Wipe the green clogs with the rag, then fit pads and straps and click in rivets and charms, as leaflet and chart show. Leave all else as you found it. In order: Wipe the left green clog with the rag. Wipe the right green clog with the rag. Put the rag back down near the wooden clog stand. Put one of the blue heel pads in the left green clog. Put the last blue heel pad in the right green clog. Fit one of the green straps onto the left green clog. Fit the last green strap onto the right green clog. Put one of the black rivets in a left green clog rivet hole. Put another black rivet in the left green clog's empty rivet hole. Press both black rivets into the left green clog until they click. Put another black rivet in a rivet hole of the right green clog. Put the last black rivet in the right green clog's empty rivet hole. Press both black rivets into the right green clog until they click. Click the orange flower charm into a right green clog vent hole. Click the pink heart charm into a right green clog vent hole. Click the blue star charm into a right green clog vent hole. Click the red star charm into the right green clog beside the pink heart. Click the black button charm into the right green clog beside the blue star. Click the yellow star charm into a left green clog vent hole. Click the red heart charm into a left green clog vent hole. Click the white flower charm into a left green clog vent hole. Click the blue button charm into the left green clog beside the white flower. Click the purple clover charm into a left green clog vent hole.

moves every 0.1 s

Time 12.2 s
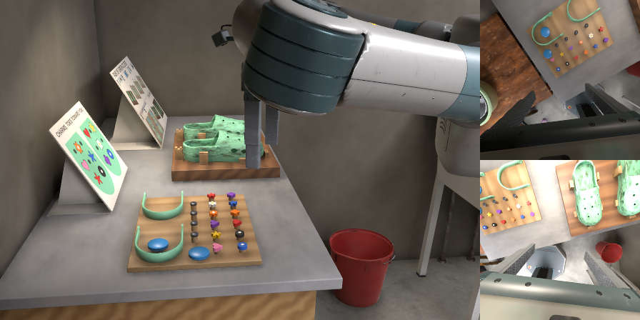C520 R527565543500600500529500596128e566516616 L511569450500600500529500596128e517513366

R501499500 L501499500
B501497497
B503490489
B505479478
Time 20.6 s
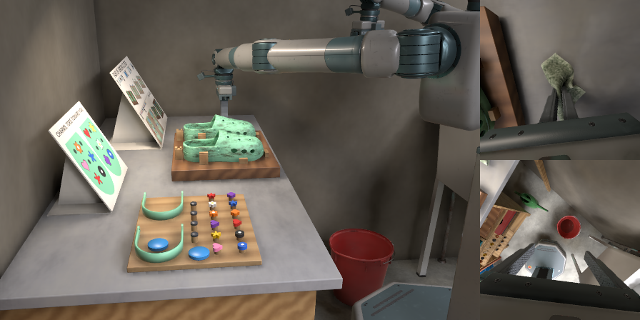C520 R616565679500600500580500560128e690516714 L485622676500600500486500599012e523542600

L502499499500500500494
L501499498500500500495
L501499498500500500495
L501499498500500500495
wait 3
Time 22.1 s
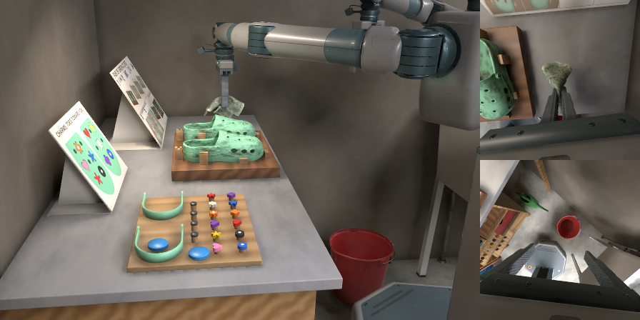C520 R616565679500600500580500560128e690516714 L486597675500600500481500598009e520529597

L511468476500481499500
L512478472499478499500
L512484472499477499500
L513488473500476499500
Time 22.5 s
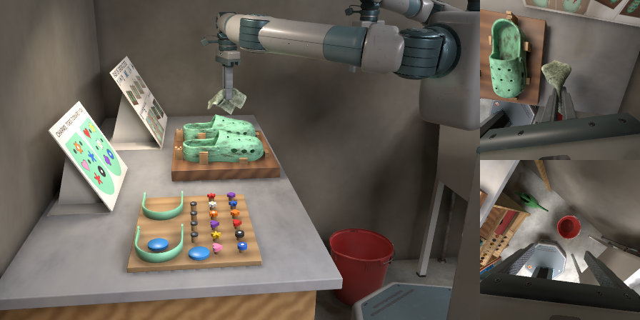C520 R616565679500600500580500560128e690516714 L490589667500600500458500591009e514524585

L513490474500476500500
L512492474500476499500
L512493475500476499500e491494477
L511494475500476499500
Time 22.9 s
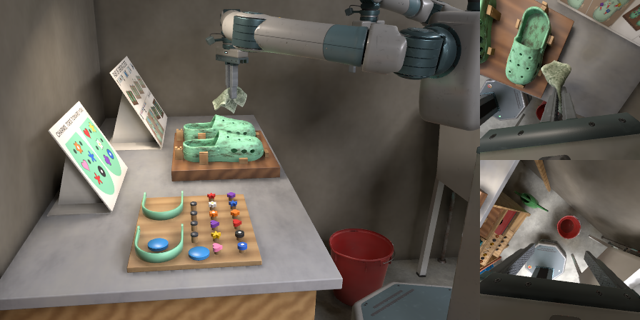C520 R616565679500600500580500560128e690516714 L494587658500600500435500576009e509522575

L511495475499476500500
L511495475499476500500
L512496476499476500500
L512496476500476499500
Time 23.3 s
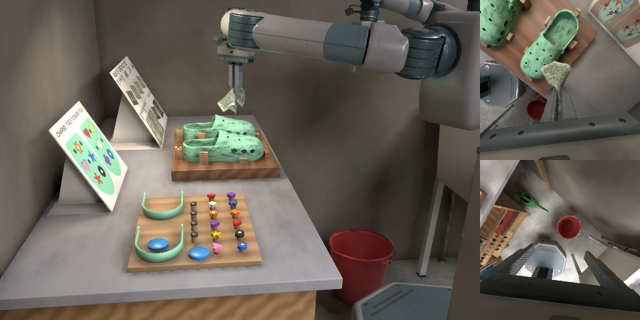C520 R616565679500600500580500560128e690516714 L497586650499600500416500555009e506521566

L512497475500476499500
L512497475500476499500
L512498474500476500500
L512499474500476500500
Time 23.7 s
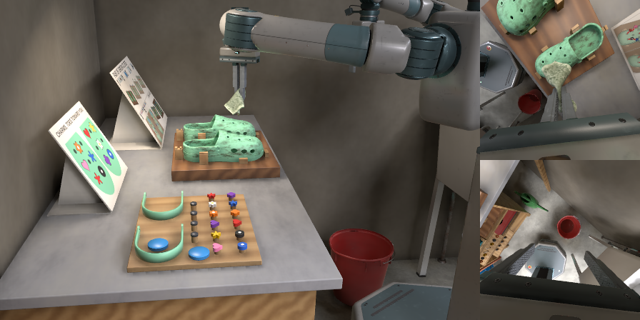C520 R616565679500600500580500560128e690516714 L501585642500600500405500530009e504520557

L513500473500477500500
L513500471499477499500
L514503469499477499500
L515509467499477500500
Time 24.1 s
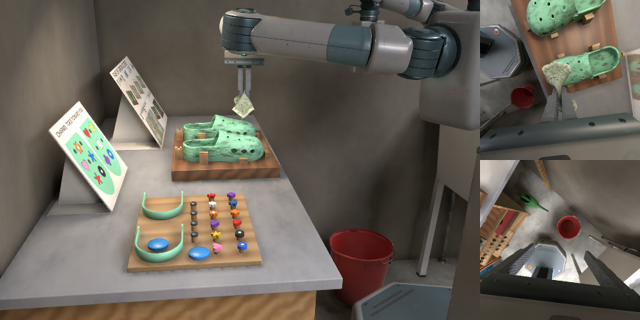C520 R616565679500600500580500560128e690516714 L505586632500600500400500504009e503521548

L513517472500481500500
L509527482500488500500e498511486
L505530492500494499500e499510497
L502527498
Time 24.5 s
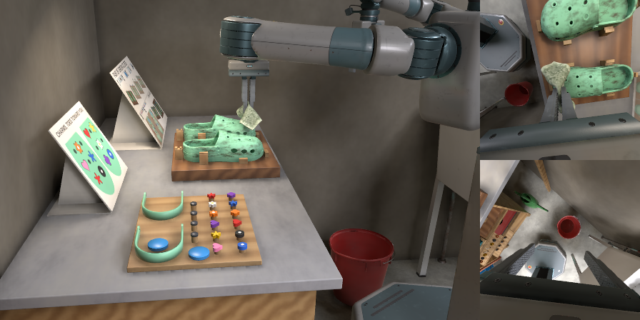C520 R616565678500600500580500560128e690516714 L508595626500600500400500490009e502524541

L501518500
L502509499
hold
hold
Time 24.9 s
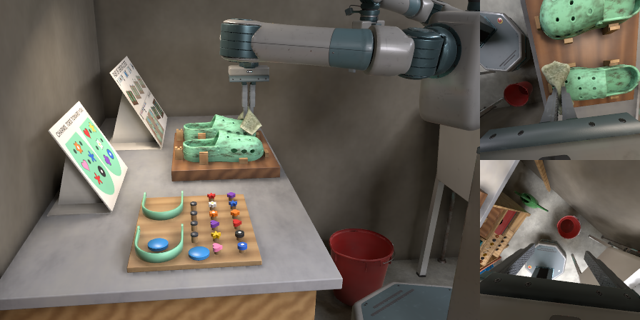C520 R616565678500600500580500560128e690516714 L508598626500600500400500490009e502525541

hold
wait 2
L511503504499499500500
L521506506
L527510500500499500500
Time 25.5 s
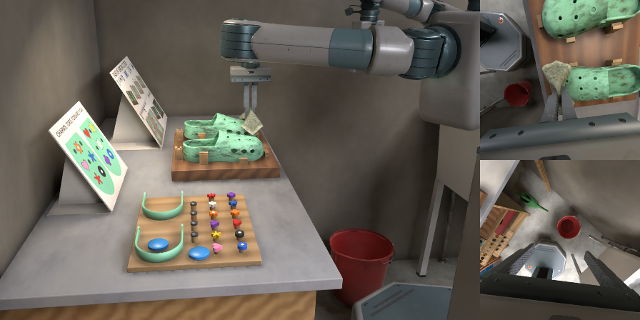C520 R616565678500600500580500560128e690516714 L510599627500600499401500490009e502526543

L524511490503499500500
L513508475506499501500
L501502466509499501500
L488499463511500501500
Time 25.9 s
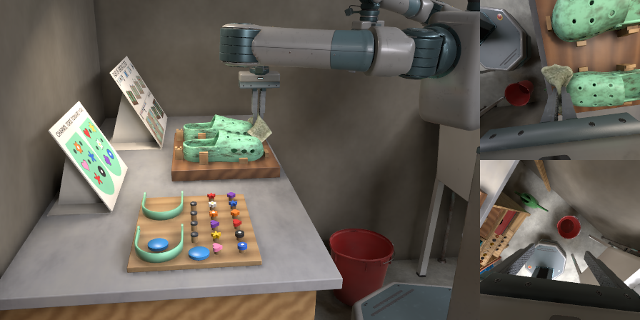C520 R616565679500600500580500560128e690516714 L515602621499600505401499489009e502528534

L478499467511500501500
L468500475510500501500
L461500483508499501500
L457499489506499501500
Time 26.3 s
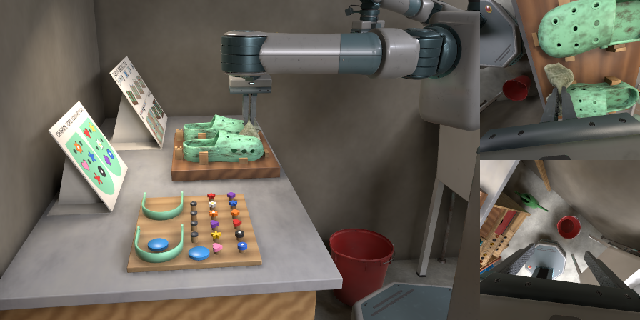C520 R616565678500600500580500560128e690516714 L506602612499599517401500490009e504530515

L455498493504499501500e503501487
L455497497503499501500e501499496
L458494500e499498504
L476486507497499501500e496494520
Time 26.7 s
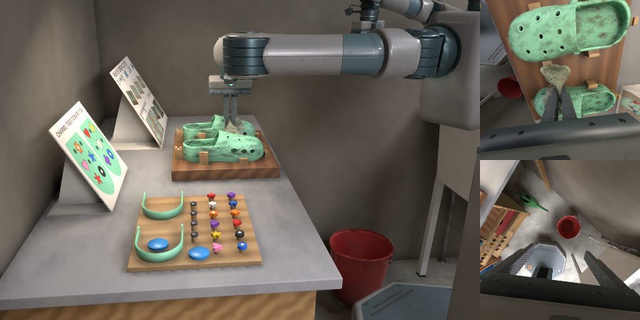C520 R615565678500600500580500560128e690516714 L491602610499598521401501490009e504531512

L498479515492499501500e494488534
L525483520489499500500
L542491521489499500500
L552500521490500499500
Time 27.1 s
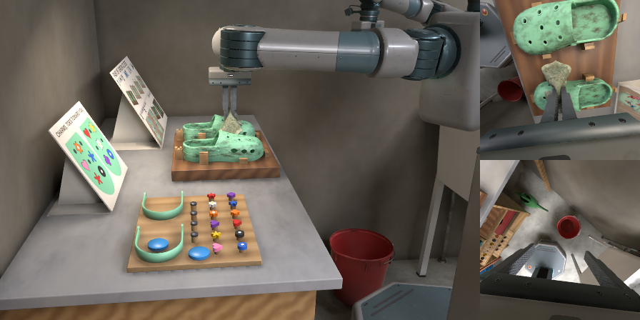C520 R615565679500600500580500560128e690517714 L494597615498599511401499489009e503527523

L554504521491500499500
L551508521493500499500
L545510522494499499500
L533511525495499499500
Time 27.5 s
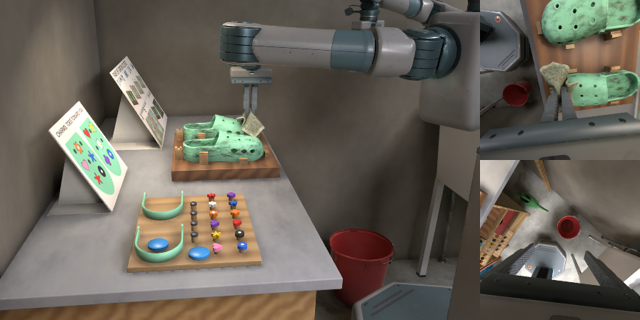C520 R615565679500600500580500560128e690517714 L510599623499600502401499489009e502527537

L521511528494499499500e503499548
L505507532492500498500
L492504534490500498500
L478501531489500499500
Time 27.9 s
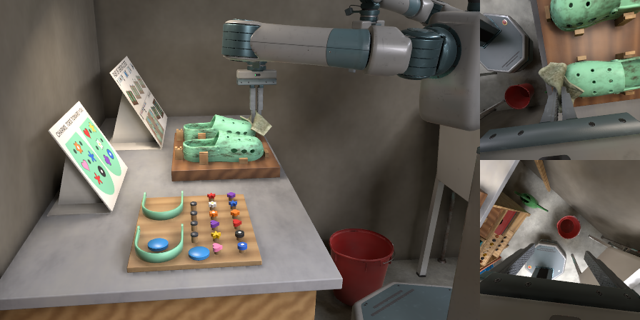C520 R616565679500600500580500560128e690516714 L514602633501600493401501489009e503526554

L469501524489500500500
L461499514491500500500
L457498506494500500500
L455497500496500501500
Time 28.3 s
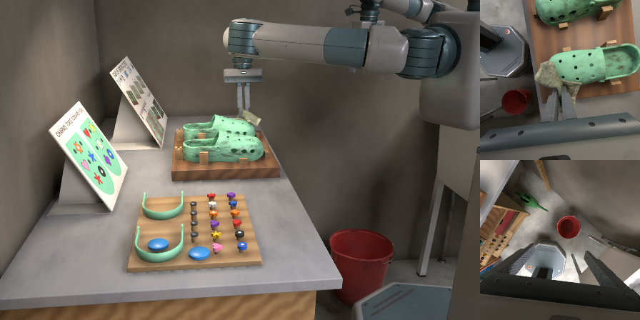C520 R616565679500600500580500560128e690516714 L502602640503598481401501490009e506527567

L454496495
L457494492
L464490488501500501500
L484486484505500502500
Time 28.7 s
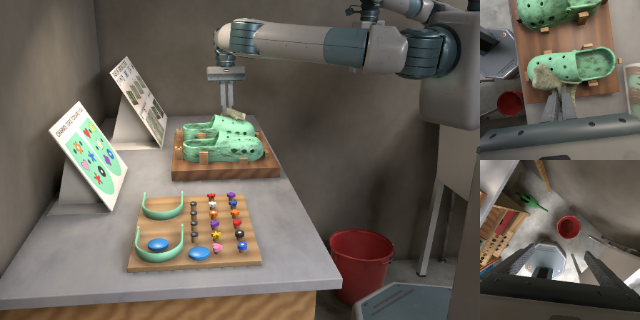C520 R616565679500600500580500560128e690516714 L488600639503598480401501490009e507526569

L507483481510500502500
L531488483511500502500
L547496484509500501500
L555504487507499500500e495500472
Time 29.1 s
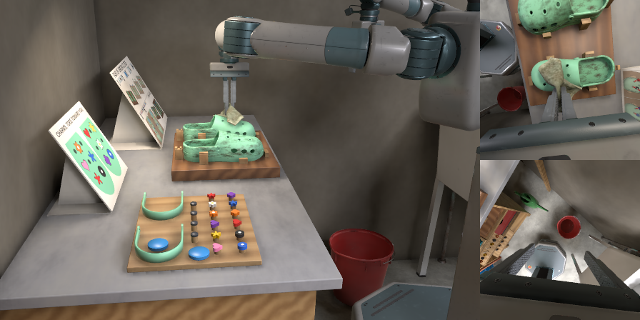C520 R615565678500600500580500560128e690516714 L494597633500600491401499490009e503525555

L555507487506499499500
L549508484506499499500
L539508481505500499500
L512502483504500499500
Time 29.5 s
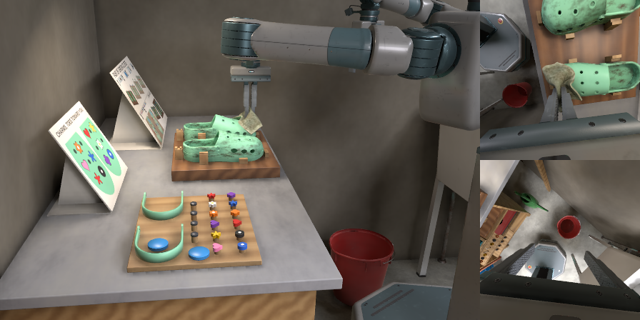C520 R616565679500600500580500560128e690516714 L510599629499600498401499490009e502525545

L484495488
L464491492
L457490495
L456489495
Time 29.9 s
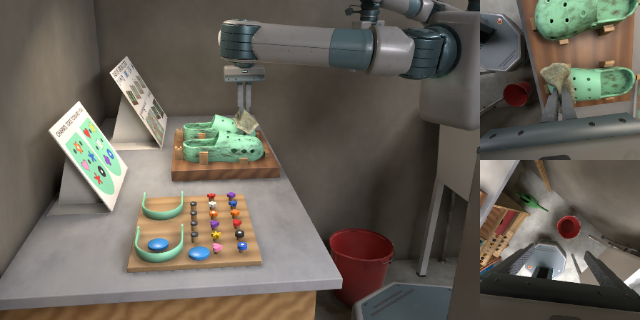C520 R616565679500600500580500560128e690516714 L502598625501600500401501490009e502526540

L455487495
L455488494
L454489495
L455494496
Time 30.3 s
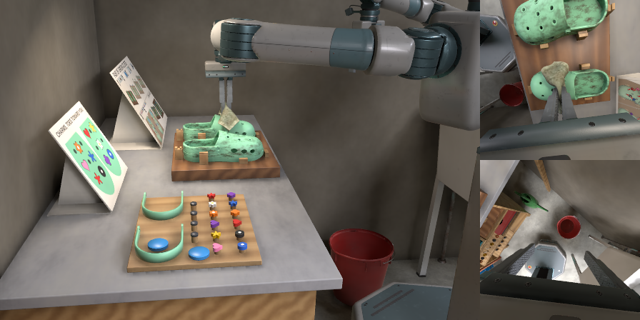C520 R616565679500600500580500560128e690516714 L488594624502600500401502490009e502525540

L454500496e500499512
L461516496
L471528497
L481538497
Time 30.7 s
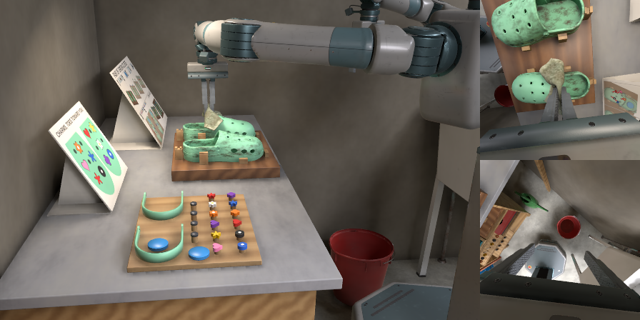C520 R616565679500600500580500560128e690516714 L474597623501600500401501490009e502526543

L485535497
L478523495
L471511493
L475503493
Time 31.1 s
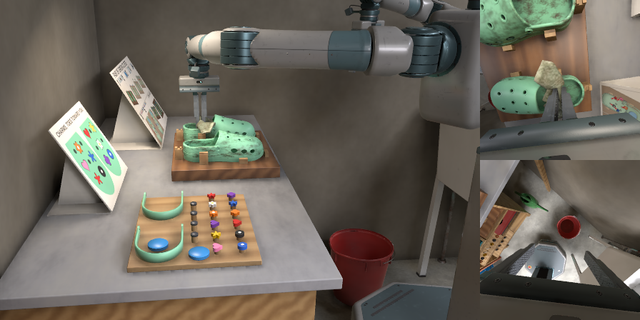C520 R616565678500600500580500560128e690516714 L466606622501600500401501490009e502530544

L485502495
hold
hold
hold
hold
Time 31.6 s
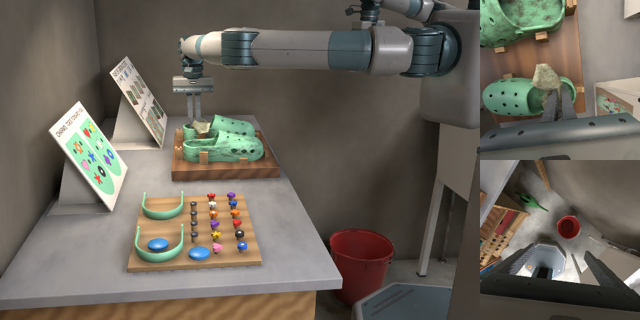C520 R616565679500600500580500560128e690516714 L463606621501600500401501490009e502531545

L512501499
L523501501
L524501502
L515501503
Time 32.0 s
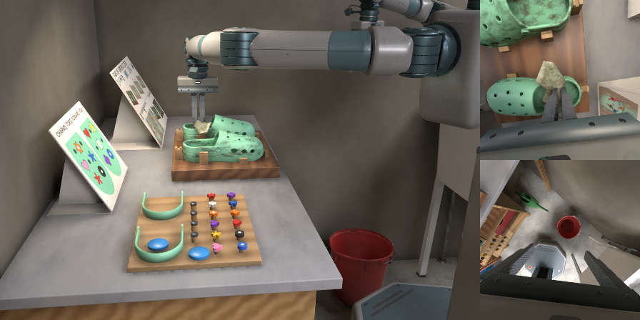C520 R615565678500600500580500560128e690516714 L467606621499600500401499490009e502530543

L495501504
L483501505
L495501505
L514501504
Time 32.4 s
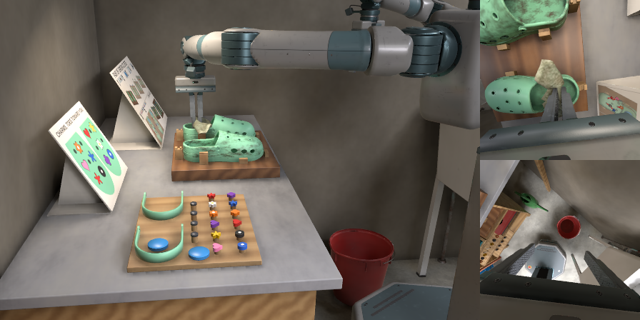C520 R616565679500600500580500560128e690516714 L464606623501600500401501490009e502531547

L518501501
L509501498
L494501495
L488501493
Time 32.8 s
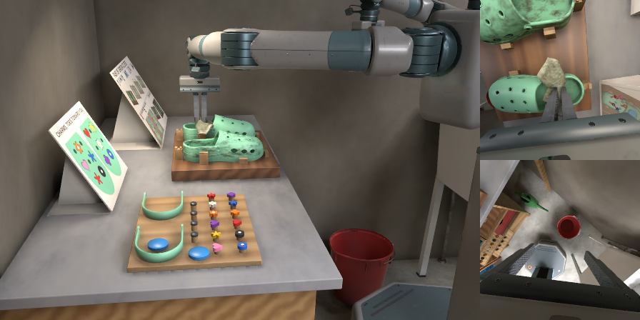C520 R616565678500600500580500560128e690516714 L467606623500600500401500490009e502531545

L501501495
Re500501500 L517501498e500497496
L514501500
L501500500
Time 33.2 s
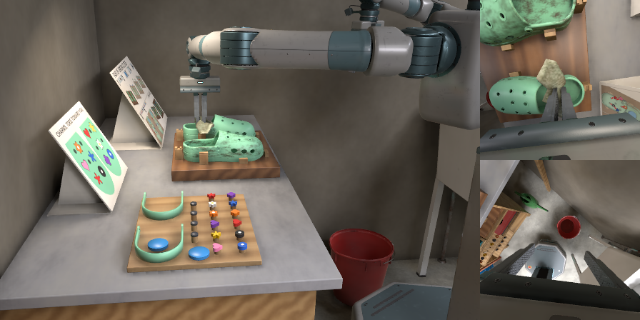C520 R615565678500600500580500560128e690516714 L468606622499600500401499490009e502530543

L490501501
L490501501
L507501502
L522501502
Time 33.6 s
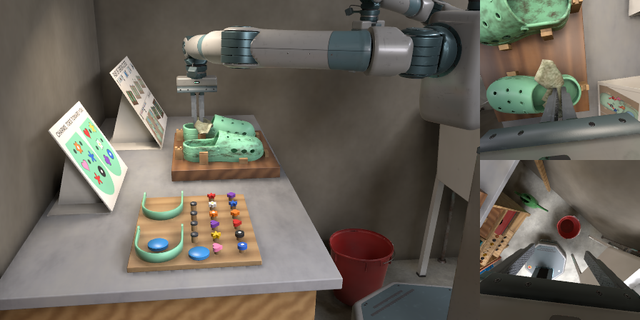C520 R616565679500600500580500560128e690516714 L466606622501600500401500490009e502530545

L512501500
L492499497
L477491496
L473483496
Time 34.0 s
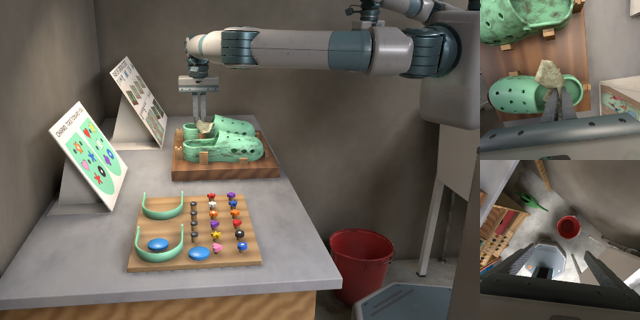C520 R616565679500600500580500560128e690516714 L466606622501600500401501490009e502530545

L471478496
L471476496
L480465495
L495455494
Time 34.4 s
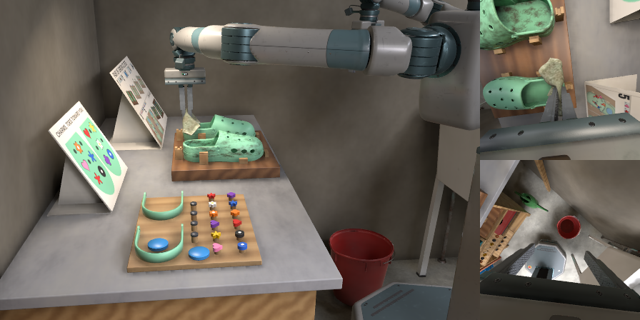C520 R615565678500600500580500560128e690516714 L456598621501600500401501490009e502527549

L519457485
L538469474
L551484464
L557493460e501497444
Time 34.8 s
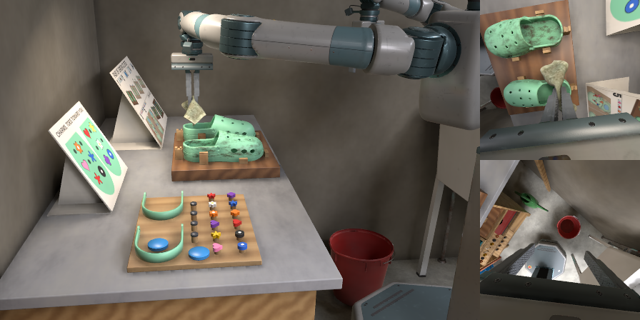C520 R616565679500600500580500560128e690516714 L465586614499600500401499490009e502523536

L560497460
L561498460
L561498460
L560498459
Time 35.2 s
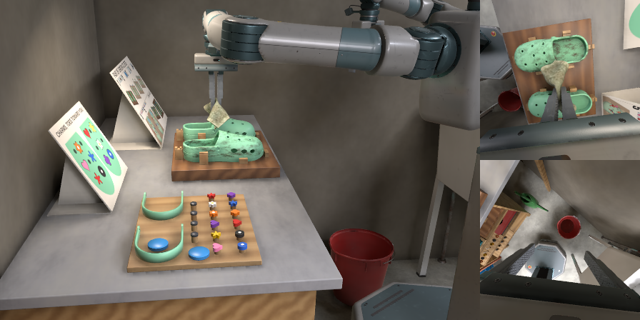C520 R616565679500600500580500560128e690516714 L484586601499600500401499490009e504523517

L560499459
L560500460
L558505464
L554512469
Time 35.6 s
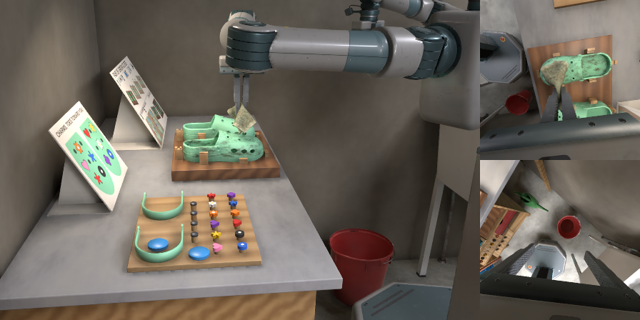C520 R616565678500600500580500560128e690516714 L504586587499600500401499490009e507525502

L545524479
L536533489e503505494
L530538495e500505501
L526536495e500506499
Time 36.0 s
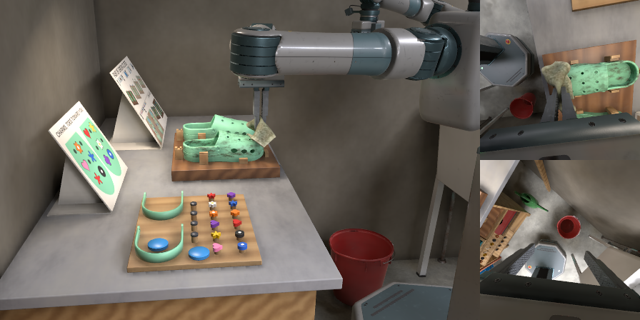C520 R615565678500600500580500560128e690516714 L517596582500600499401500490009e509528498

L518524484503500500500
L508512471507500500500
L496503462511499501500
L487501461513499501500
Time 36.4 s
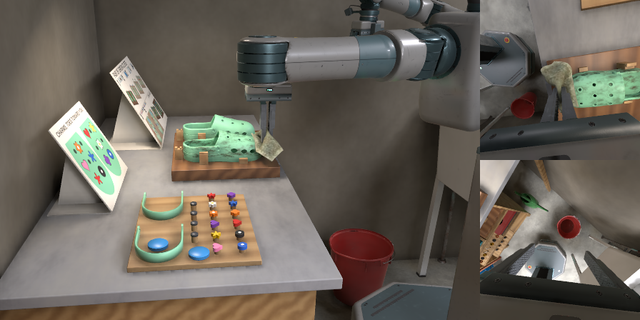C520 R615565679500600500580500560128e690516714 L520602575500600506401500490009e514532486

L477501468512499501500
L467500477510500501500
L459498485507500502500
L456497489
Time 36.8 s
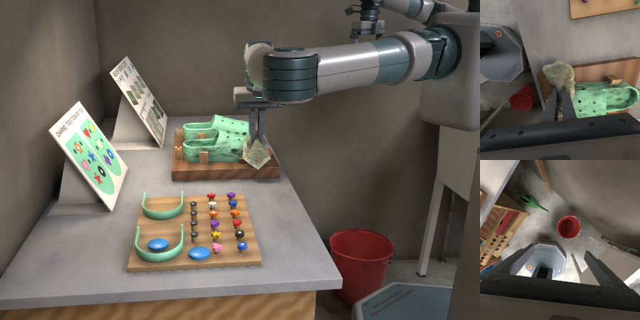C520 R616565678500600500580500560128e690516714 L510603566499598519401501490009e525535469

L455496492503500501500
L457494496
L466488503498499501500
L481482510494499501500
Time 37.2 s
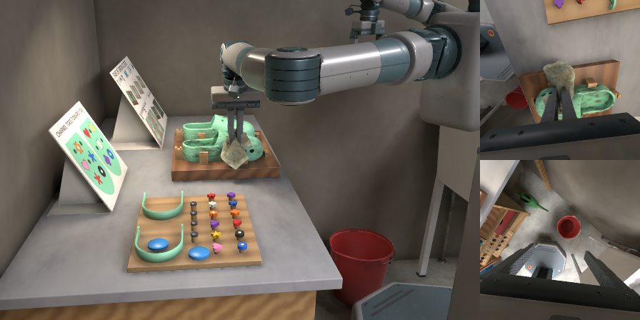C520 R616565678500600500580500560128e690516714 L496601563499598521401501490009e525535470

L505483517490499501500
L526488521490500500500
L543496523491500500500
L552503523493500499500
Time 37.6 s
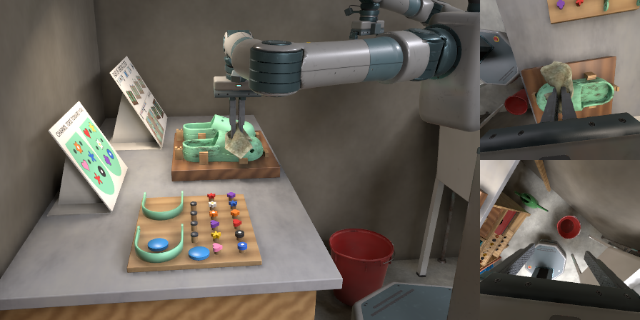C520 R615565678500600500580500560128e690516714 L500597569499600509401500489009e518532479

L553507522494500499500e483493532
L550509522495500499500e482493535
L543512523495500498500e482492539
L536515524495500498500e481497541
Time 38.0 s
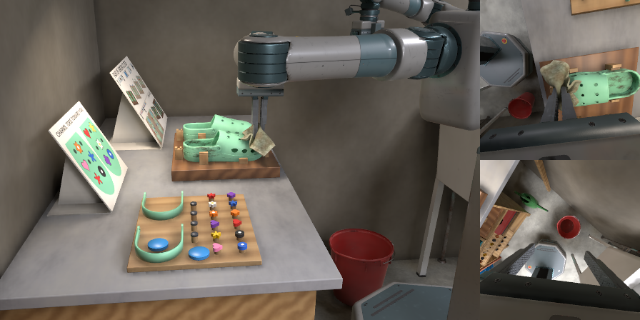C520 R616565678500600500580500560128e690516714 L516600577499600503401499489009e512530490

L522511517e487499531
L512506509
hold
hold
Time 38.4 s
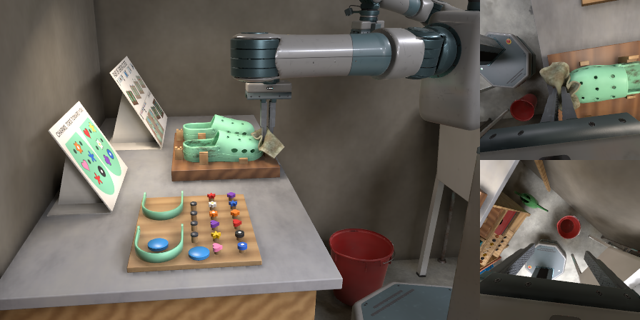C520 R615565679500600500580500560128e690516714 L521603581500600499401500490009e509530497

hold
hold
hold
hold
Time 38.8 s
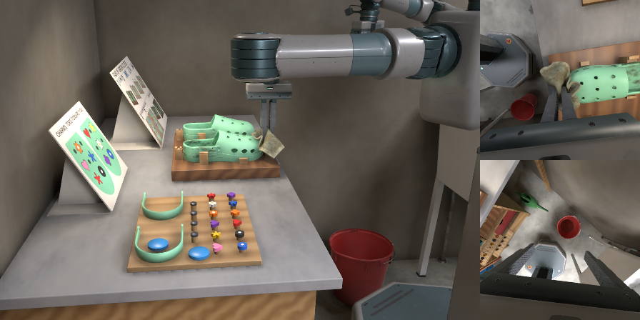C520 R615565679500600500580500560128e690516714 L521603581500600500401500490009e509530497

L501499501
hold
hold
hold
hold
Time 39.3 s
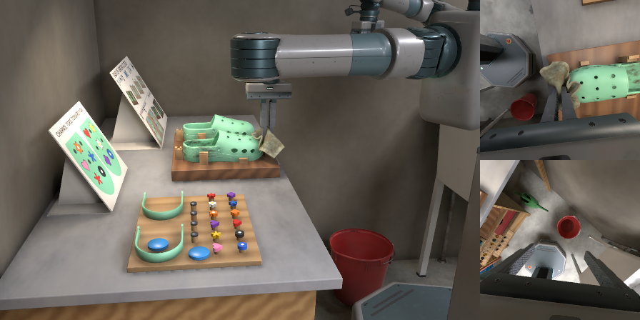C520 R615565679500600500580500560128e690516714 L521603581500600500401500489009e509530498

L496498513497500500500
L490497526493500500500
L482498534490500499500
L475499533488500499500e486491561
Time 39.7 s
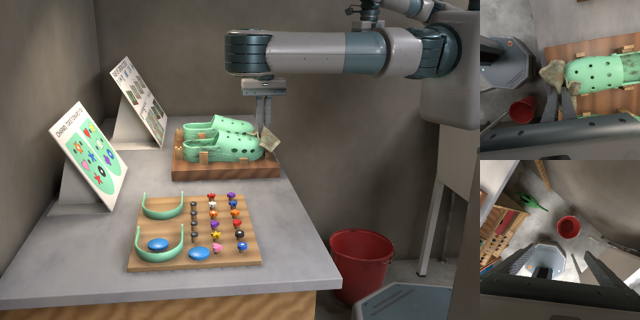C520 R616565679500600500580500560128e690516714 L518602589502600491401501490009e505529509

L467500523489500500500e490493547
L460500513491500500500
L457499503493499500500
L456500497
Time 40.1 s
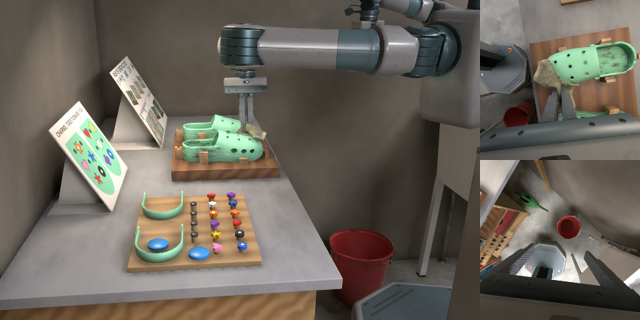C520 R616565678500600500580500560128e690516714 L504602594503598481401501489009e503527522

L455498494497500501500
L457496491
L469489487501500501500
L487482484505500502500
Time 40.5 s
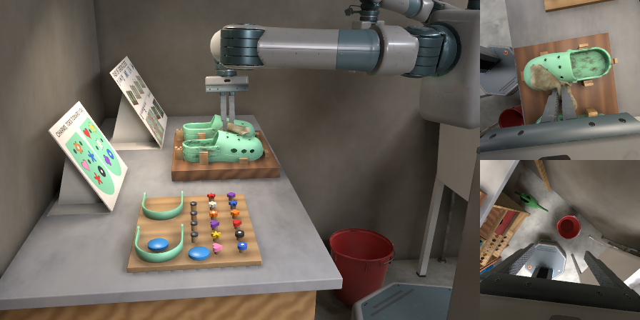C520 R616565679500600500580500560128e690516714 L491601592503598480401501489009e503527522

L513483484509500502500
L535488486511500502500
L551497488510500501500
L557502488509500500500
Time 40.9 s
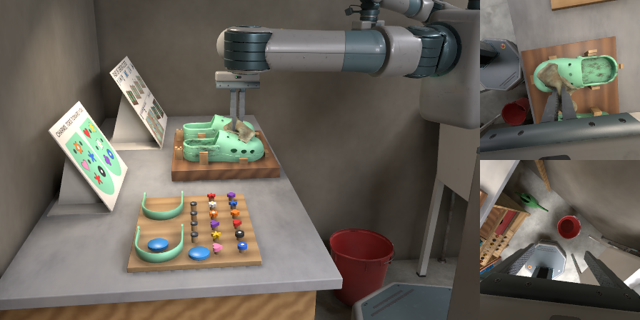C520 R616565678500600500580500560128e690516714 L501597587500600492401499490009e505527509

L556506486507500500500
L548508483506500499500
L531506482504500499500
L510502484503499499500
